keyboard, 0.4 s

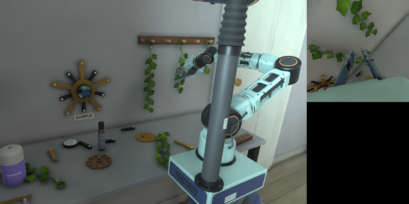R 171 289 1356, -41 55 73, 85 51 10, 29. Base. Camera 635, 2 32 95, 100 -5 0

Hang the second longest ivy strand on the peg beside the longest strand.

> a20 f44 s25 k14 e8 j3
